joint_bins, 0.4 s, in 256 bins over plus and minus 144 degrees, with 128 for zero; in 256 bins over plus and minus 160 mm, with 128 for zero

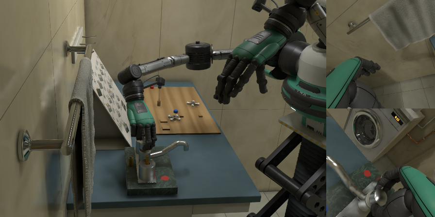R joints 92 31 -83 54 118 -75 -72, 621 -143 110, 0 0 -100, 1 100 0, 25, tips 15 26 124, 24 67 125, 5 67 125, -10 42 56, -22 42 51. L joints 99 40 -45 93 62 -108 37, 561 206 402, 0 0 -100, -100 0 0, 96, tips 15 12 123, 21 -106 124, 4 -106 125, -13 -107 122, -28 -104 102. Torso joints 212. Base. Camera 1053 780 669, -43 -81 -39, -89 45 5

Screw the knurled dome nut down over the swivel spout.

128 128 128 128 128 128 128 27 127 127 128 128 128 128 128 128 128 128 128 128 128 128 128 128 128 128 128 128 128 128 255 128 128 128 128 128 128 128 128 128 128 128 128 128 128 128 128 128 128 128
